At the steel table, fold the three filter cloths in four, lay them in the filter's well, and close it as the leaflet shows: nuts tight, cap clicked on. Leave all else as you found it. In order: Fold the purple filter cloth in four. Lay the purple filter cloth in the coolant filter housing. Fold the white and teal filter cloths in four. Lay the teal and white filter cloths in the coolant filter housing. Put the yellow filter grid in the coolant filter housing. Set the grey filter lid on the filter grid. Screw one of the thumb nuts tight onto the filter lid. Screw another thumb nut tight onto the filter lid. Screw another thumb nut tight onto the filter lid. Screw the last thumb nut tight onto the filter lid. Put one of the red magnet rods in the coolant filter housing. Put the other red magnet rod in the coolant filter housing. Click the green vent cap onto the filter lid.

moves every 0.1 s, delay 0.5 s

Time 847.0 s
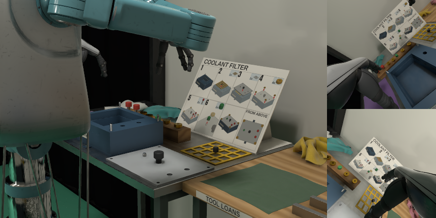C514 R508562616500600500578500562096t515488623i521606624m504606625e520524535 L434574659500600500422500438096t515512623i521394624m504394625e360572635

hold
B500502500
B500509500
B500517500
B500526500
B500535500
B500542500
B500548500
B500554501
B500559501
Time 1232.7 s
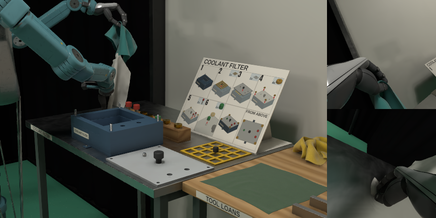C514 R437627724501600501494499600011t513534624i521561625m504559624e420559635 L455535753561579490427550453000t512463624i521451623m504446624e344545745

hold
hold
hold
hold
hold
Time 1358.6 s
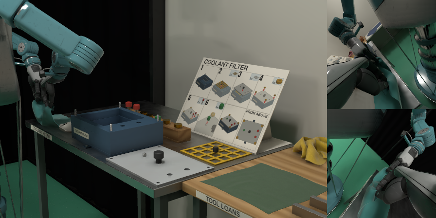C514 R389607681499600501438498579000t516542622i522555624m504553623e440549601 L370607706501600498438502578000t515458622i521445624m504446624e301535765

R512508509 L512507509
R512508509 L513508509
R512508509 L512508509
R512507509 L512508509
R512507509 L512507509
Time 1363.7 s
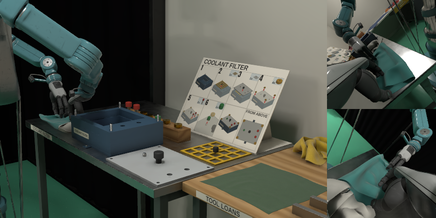C514 R413627694499600501438498579035t516521624i521570625m504572624e437551611 L388627726501600498438502578046t515480624i521423625m504416625e314544760

R500474500m500505500 L500473500
R500475500 L500475500
R500484500 L501484500
Rt500499500
hold
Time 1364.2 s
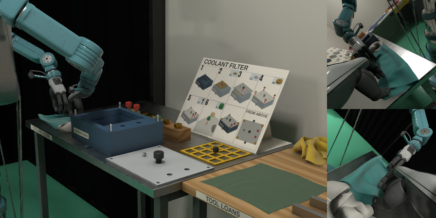C514 R413622694499600501438498579038t515521624i521574625m504574625e439549610 L387622726501600498438502578039t515477624i521426625m504420625e313541761

hold
hold
R499505504503500502500 L504505497497500498500
R498510508506500505500 L509511494494500495500
R497513510508500506500 L512513492493500494500
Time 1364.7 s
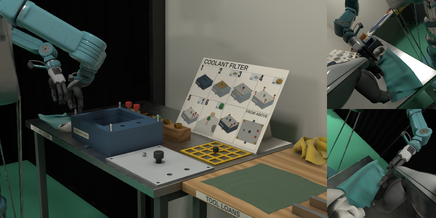C514 R413613694499600502438498579049t515515624i521579625m504579625e442545608 L388612726501600498438502578050t515486624i521421625m504420625e311536764

R497513510508500506500 L512512492493500494500
R497512509508500505500 L511513492492500494500
R498512509507500505500 L510513493493500494500
R499512506 L506512496496499496500e504511493
R498511503502500501500 L503511496
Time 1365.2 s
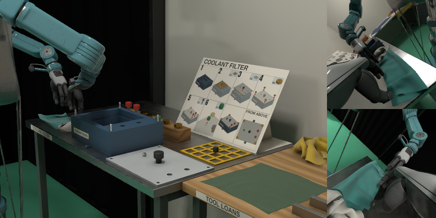C514 R412615695495600505438493578050t515514624i521579625m504579625e440547608 L390614725504600494438508578050t515486624i521421625m504420625e311539762

R498511502m500503500 L502511497m500497500
R498510501 L501510497m500496500
R498506502m500505500 L501506498500501501500m500495500
R498502502
R500501499m500506500 L499501500m499494500
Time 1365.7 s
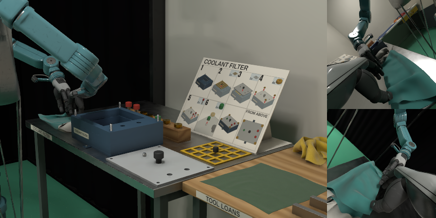C514 R411622700486597518440477577049t515514624i521579625m504577625e435555608 L395622721515597482439523576048t515486624i521421625m504424625e313548757

R501501497 L497501502
R503501495m500505500 L496501504t501500500
R504501493e504496497 L495501506m500498500
R505501493m500499500 L495500507m500502500
R505500494t499497500m500497500 L496499506m501503500
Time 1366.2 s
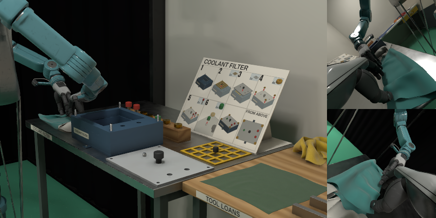C514 R411625700486597519440477577048t516515624i521579625m504577625e433557609 L395625721515597481439524576049t515486624i521421625m504423625e314551755

R504493496t499497501 L497493504t500501500
R503484497499500500500t499499500i500499500 L498485503501500500500t500499500i500501500m500502500
R502472498497502498500t500503500m500501500 L499478501503498502500t500497500m500501500
R502464497494505496500t501508499i500496500m500499500 L501475499505495504500t500493499i500504500m500501500
R502459497493506495500t501500500i501500500 L501473499506494505500t500499500i500501500
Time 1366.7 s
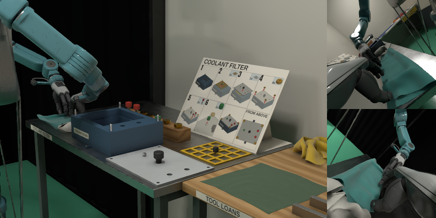C514 R413625697486597518440477576050t515516624i521579625m504582625e434556607 L393625724514597482440523576050t515485624i521421625m504418625e312550756

R502461496493505495500t500505500i500496500m500497500 L500475499505494505500t500494500i500504500m500503500e503474513
R502476498495503497500t500499500i500499500m500498500 L500484499503496503500t500502500i500501500m500502500
R501492499t500503500i500498500m500499500 Lt500497500i500502500m500501500
Rt500498500i500501500m500498500 Lt499503500i500499500m500501500
hold
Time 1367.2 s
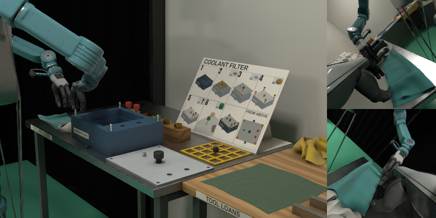C514 R414615696490599514442483579047t515517624i521578625m504580625e440549604 L392617724512598486436518575046t516483624i521422625m504421625e310544760

R501499499499501501500t500499500i500501500 L501500500
R506493494497505503500i500499500 L505498500500499501500t500501500
R511486488495509506500t500501500m500499500 L510497500501497501500
R514483484494511507500t500504500i500498500 L513496499501496501500
R514483483494511507500t500502500m500498500 L513496499501496501500
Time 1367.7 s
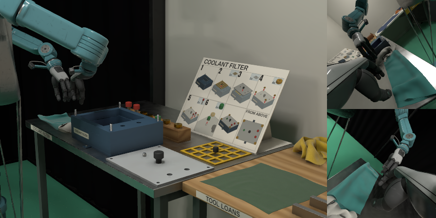C514 R415604694495600507445491583043t515519624i521576625m504577625e444542603 L392610724508599492431511572042t515481624i521425625m504423625e311536764

R514483483494511507500t500503500i500498500m500499500e505486483 L512496499501496501500
R514483484494511507500t500507499i500495499m500497500e505485484 L512496500501496501500
R514484484494511507500t500501500i500499500m500500501 L513496500501496501500
R515484483494511508500t500504500i500497500m500498500 L514496499501496500500
R517487481496512509500t500496501i500502501m500500501 L518499492500494500500
